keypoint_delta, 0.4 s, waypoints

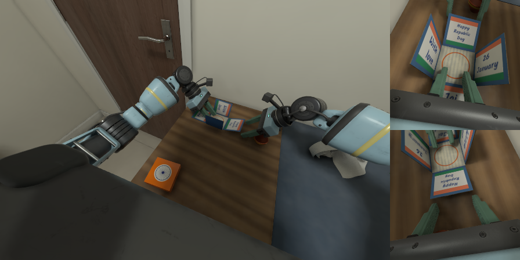R 218 429 336, -53 80 28, 46 0 89, 67. L 76 431 408, 62 72 -32, -47 1 -88, 30. Base. Camera 448, 0 80 61, 100 0 0

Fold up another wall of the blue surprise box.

R499499501510500521489500479 L500502500502500505497500497 B500500500
